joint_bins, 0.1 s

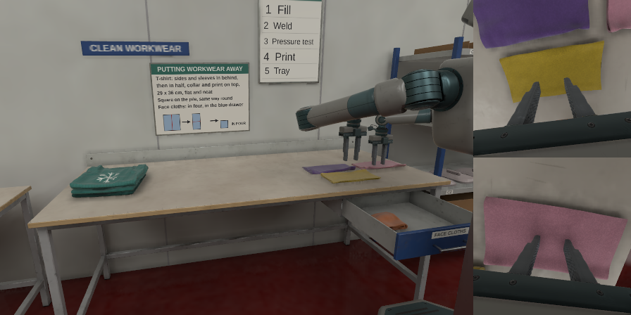R joints 72 22 -83 67 74 -83 45, 723 -153 823, 0 0 -100, 0 -100 0, 49. L joints 71 32 -78 106 75 -96 71, 574 131 907, -1 1 -100, 0 -100 -1, 49. Torso joints 744. Base. Camera -725 997 1285, 95 -19 -24, -20 -98 -2

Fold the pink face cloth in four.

128 128 128 127 128 128 128 97 128 128 128 128 128 128 128 97 128 128 128 128
